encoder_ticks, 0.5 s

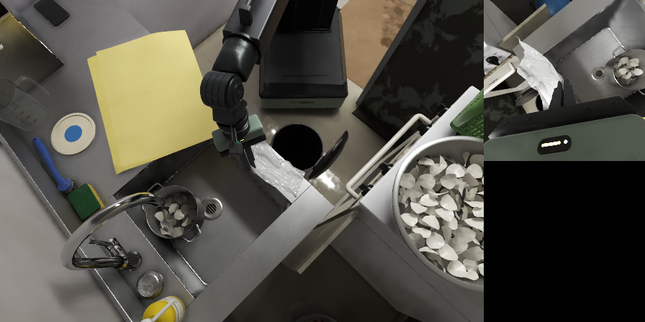R joints 20 303 15 -78 -45, 894 -245 917, 29 17 -94, 39 -92 -4, 2. Torso joints 659. Camera 1112 -203 1643, -30 -8 -95, -3 100 -8
2280,303,2220,1162,1539,2,659

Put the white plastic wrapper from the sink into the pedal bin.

2224,230,2154,1103,1687,1,659
